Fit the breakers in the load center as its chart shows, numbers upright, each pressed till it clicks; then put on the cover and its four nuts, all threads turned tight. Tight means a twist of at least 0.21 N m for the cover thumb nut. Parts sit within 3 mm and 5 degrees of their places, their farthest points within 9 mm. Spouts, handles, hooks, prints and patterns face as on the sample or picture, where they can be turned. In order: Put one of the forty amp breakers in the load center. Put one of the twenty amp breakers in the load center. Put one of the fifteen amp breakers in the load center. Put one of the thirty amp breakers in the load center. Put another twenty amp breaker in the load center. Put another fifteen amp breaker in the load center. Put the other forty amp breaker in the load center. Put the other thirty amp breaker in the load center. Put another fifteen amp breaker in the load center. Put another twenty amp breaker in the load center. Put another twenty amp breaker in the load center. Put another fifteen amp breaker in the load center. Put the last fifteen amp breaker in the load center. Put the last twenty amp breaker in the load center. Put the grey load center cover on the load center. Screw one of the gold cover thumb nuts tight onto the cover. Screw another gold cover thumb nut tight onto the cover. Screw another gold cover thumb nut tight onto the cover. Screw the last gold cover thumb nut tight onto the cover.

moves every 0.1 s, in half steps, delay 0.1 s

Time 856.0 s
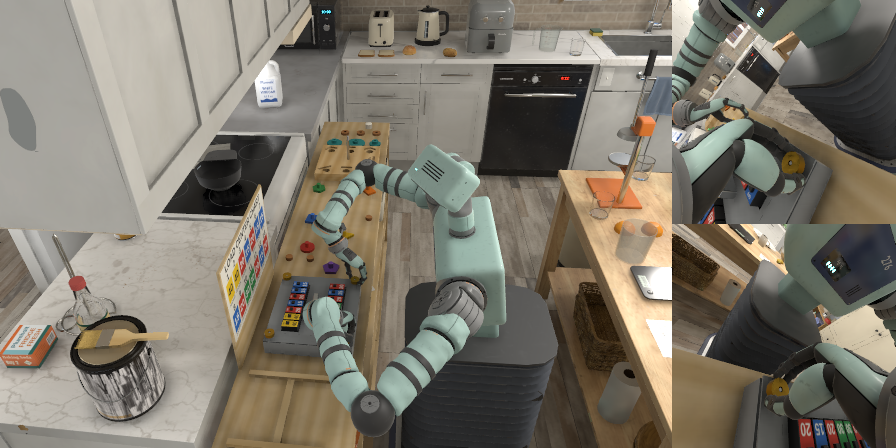C536 R500773556500600500579500439021t513522604i520555605m505557605e514720631 L491773496500600500454500411025t513482605i520443605m505446606e506735410

Rt501524491i498489496m499486494 Lt503466486i497518494m499515491
Rt501522492i499489497m500487495
Rt501523492 Li497517494
Li498518494m501514493
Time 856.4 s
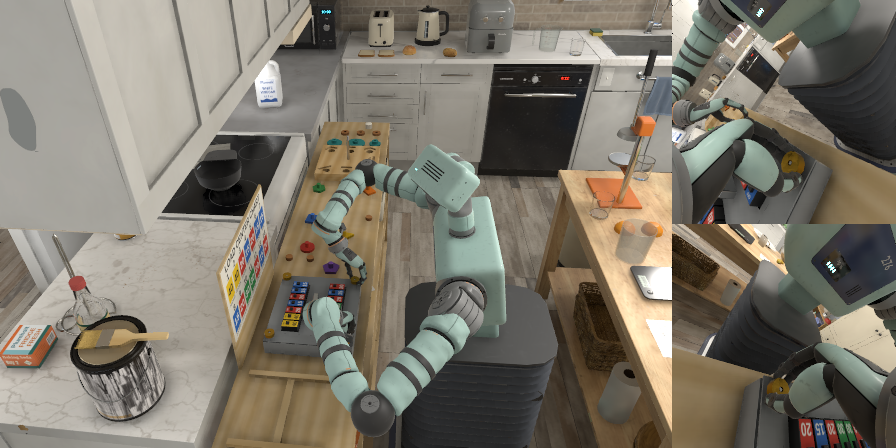C536 R500773556500600500579500439019t514523604i520554605m504556605e514720631 L491773496500600500454500411020t511478604i520445605m504447605e506735410

Lt506469487
hold
R502498499
hold
R502498499501508502500t501524491i497489496m500486495 L504496500500508500500
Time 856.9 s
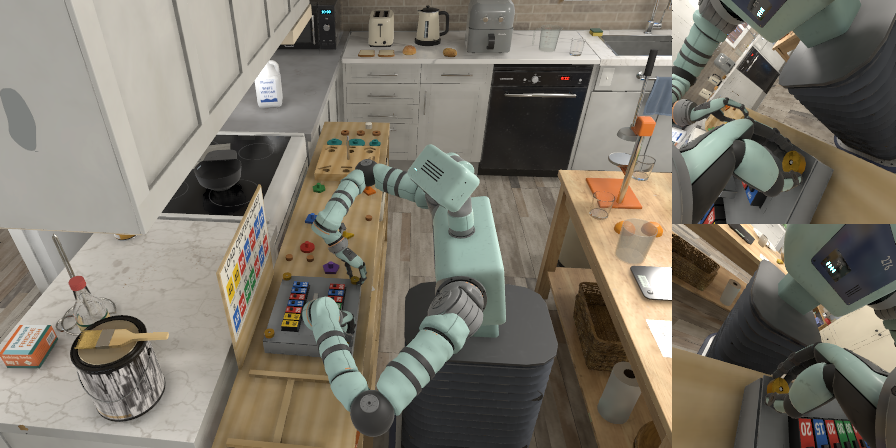C536 R500773556500600500579500439019t514524604i521554605m505557605e514720631 L491773496500600500454500411019t511478604i522446605m507447605e506735410

R502498499501524502500t501527489i497487495m500484494 L504496500500524500500
R502498499500540500500t502530487i497486494m500483493 L504496500500542500500
R502498499500554500500t503531486i498485494m499482492e530492529 L504496500500554500500t506469487i495517493m498514494
R501498497500562500500 L506496498500562500500
